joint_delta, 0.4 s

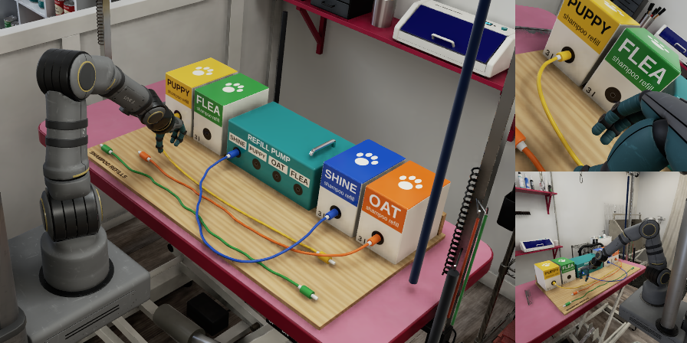R joints -67 12 -45 124 43 7 -18, 466 199 929, 4 21 -98, 99 11 7, 35, tips 12 15 105, 18 63 105, 4 63 105. Torso joints 512. Base. Camera -536 -992 1889, 63 55 -55, 69 -72 7

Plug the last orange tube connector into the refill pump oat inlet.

R774531858508547367610501t500500500i500500500m500501500 B500500500
